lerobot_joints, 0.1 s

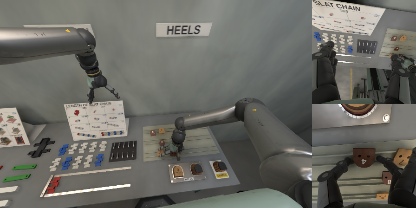R joints 76 35 -118 103 -56 -19 67, 418 -180 826, 0 1 -100, 3 100 1, 59, tips 0 -40 144, 23 102 130, 0 37 146, -23 103 129. L joints 122 21 -128 72 -75 36 -134, 640 221 1197, 0 0 -100, 0 -100 0, 126, tips 0 76 145, 23 -74 147, 0 -74 147, -23 -74 147. Torso joints 862. Base. Camera 138 -12 1592, 71 -10 -69, -14 -99 0
{"right_j1.pos": 76.0, "right_j2.pos": 35.3, "right_j3.pos": -118.2, "right_j4.pos": 103.4, "right_j5.pos": -56.2, "right_j6.pos": -19.2, "right_j7.pos": 67.1, "right_grip.pos": 47, "right_thumb_x.pos": 0.0, "right_thumb_y.pos": -39.5, "right_thumb_z.pos": 144.5, "right_index_x.pos": 23.0, "right_index_y.pos": 102.2, "right_index_z.pos": 129.5, "right_middle_x.pos": 0.0, "right_middle_y.pos": 36.8, "right_middle_z.pos": 146.2, "right_ring_x.pos": -23.0, "right_ring_y.pos": 102.9, "right_ring_z.pos": 128.7, "left_j1.pos": 121.7, "left_j2.pos": 20.7, "left_j3.pos": -128.2, "left_j4.pos": 71.7, "left_j5.pos": -75.1, "left_j6.pos": 35.8, "left_j7.pos": -134.3, "left_grip.pos": 100, "left_thumb_x.pos": 0.0, "left_thumb_y.pos": 75.7, "left_thumb_z.pos": 144.9, "left_index_x.pos": 23.0, "left_index_y.pos": -74.1, "left_index_z.pos": 146.5, "left_middle_x.pos": 0.0, "left_middle_y.pos": -74.1, "left_middle_z.pos": 146.5, "left_ring_x.pos": -23.0, "left_ring_y.pos": -74.1, "left_ring_z.pos": 146.5, "t1.pos": 861.7, "forward.pos": 0.0, "left.pos": 0.0, "turn_left.pos": 0.0}

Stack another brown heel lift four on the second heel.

{"right_j1.pos": 75.8, "right_j2.pos": 35.2, "right_j3.pos": -118.2, "right_j4.pos": 103.1, "right_j5.pos": -55.9, "right_j6.pos": -19.3, "right_j7.pos": 66.8, "right_grip.pos": 46, "right_thumb_x.pos": 0.0, "right_thumb_y.pos": -38.2, "right_thumb_z.pos": 144.5, "right_index_x.pos": 23.0, "right_index_y.pos": 102.1, "right_index_z.pos": 129.6, "right_middle_x.pos": 0.0, "right_middle_y.pos": 35.5, "right_middle_z.pos": 146.2, "right_ring_x.pos": -23.0, "right_ring_y.pos": 103.1, "right_ring_z.pos": 128.3, "left_j1.pos": 121.7, "left_j2.pos": 20.8, "left_j3.pos": -128.2, "left_j4.pos": 71.7, "left_j5.pos": -75.1, "left_j6.pos": 35.8, "left_j7.pos": -134.3, "left_grip.pos": 100, "left_thumb_x.pos": 0.0, "left_thumb_y.pos": 75.7, "left_thumb_z.pos": 144.9, "left_index_x.pos": 23.0, "left_index_y.pos": -74.1, "left_index_z.pos": 146.5, "left_middle_x.pos": 0.0, "left_middle_y.pos": -74.1, "left_middle_z.pos": 146.5, "left_ring_x.pos": -23.0, "left_ring_y.pos": -74.0, "left_ring_z.pos": 146.5, "t1.pos": 861.7, "forward.pos": 0.0, "left.pos": 0.1, "turn_left.pos": 0.0}
